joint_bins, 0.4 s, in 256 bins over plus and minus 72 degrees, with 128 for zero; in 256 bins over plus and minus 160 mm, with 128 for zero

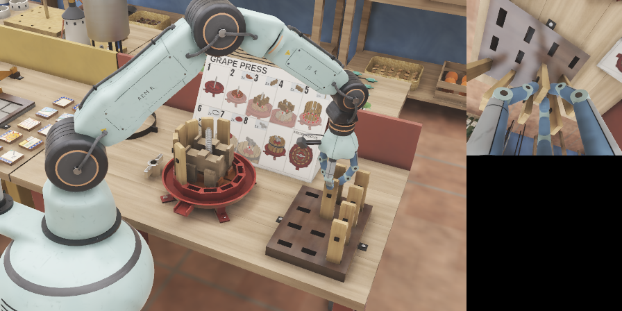R joints 48 41 81 7 54 -52, 382 -436 147, 0 0 -100, 100 0 0, 19, tips 0 -19 147, 12 8 147, -16 10 146. Torso joints 291. Base. Camera -660 -647 946, 74 35 -58, 44 -90 2

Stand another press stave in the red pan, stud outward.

128 126 128 128 130 128 8 128 144 119 111 117 116 144 117 117 128 128 128 128
